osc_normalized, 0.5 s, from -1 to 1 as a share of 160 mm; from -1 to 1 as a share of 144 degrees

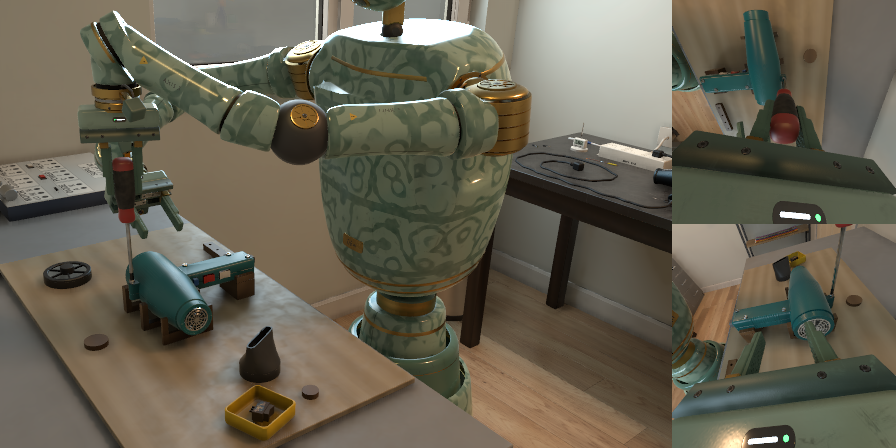R 473 -155 119, -1 91 -42, 100 2 1, 56. L 568 -55 243, 1 1 -100, 95 -32 0, 29. Base. Camera 913 911 586, -57 -73 -37, -80 60 4

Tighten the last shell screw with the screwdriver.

[0.000, 0.000, 0.000, 0.000, 0.000, 0.000, -0.02, -0.001, -0.001, 0.064, 0.002, 0.001, -0.014, 0.98, 0.000, 0.000, 0.000]
